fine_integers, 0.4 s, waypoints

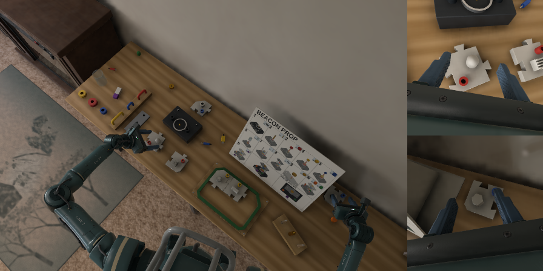R 484 -533 104, 70 7 -71, 9 -100 0, 60. L 564 329 65, 47 -53 -70, -74 -67 0, 76. Base. Camera 127 -41 1324, 38 10 -92, 24 -97 -1
48418,-53279,10439,-28627,-1321,-11851,6000,56426,32891,6497,24129,-10726,10036,7597,0,0,0

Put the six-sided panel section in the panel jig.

48418,-53279,6239,-28547,-1471,-11954,6000,56394,32866,6325,24019,-10835,10015,7596,-5,9,0
